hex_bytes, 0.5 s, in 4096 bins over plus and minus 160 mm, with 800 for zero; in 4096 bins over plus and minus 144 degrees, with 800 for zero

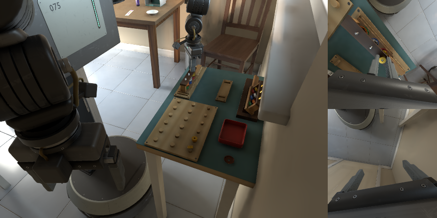R -149 316 178, 0 100 0, 100 0 -1, 110. L 108 518 874, 0 100 0, -20 0 98, 19. Camera 588, -3 66 75, 100 5 0

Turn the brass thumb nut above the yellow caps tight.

8008008008008008000007FF7FC8017FF7FF4ACB11
